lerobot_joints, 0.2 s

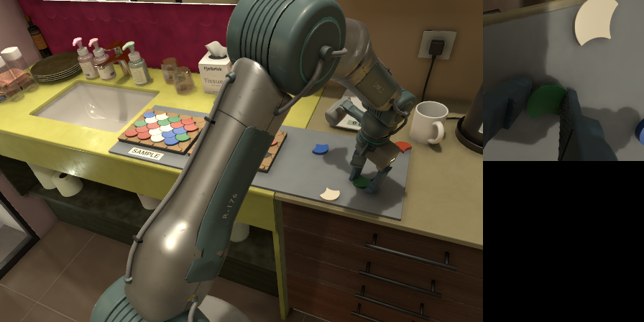R joints 23 39 96 16 45 -4, 589 -186 846, 10 16 -98, 50 85 19, 37. Torso joints 109. Base. Camera -76 -242 1500, 65 37 -67, 40 -91 -12
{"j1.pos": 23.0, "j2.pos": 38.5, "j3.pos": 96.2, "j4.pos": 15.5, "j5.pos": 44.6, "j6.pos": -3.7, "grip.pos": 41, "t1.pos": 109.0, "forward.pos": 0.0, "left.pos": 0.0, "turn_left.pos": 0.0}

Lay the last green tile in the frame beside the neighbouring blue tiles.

{"j1.pos": 22.8, "j2.pos": 38.6, "j3.pos": 96.1, "j4.pos": 14.9, "j5.pos": 44.8, "j6.pos": -3.1, "grip.pos": 35, "t1.pos": 109.0, "forward.pos": 0.1, "left.pos": 0.0, "turn_left.pos": 0.0}
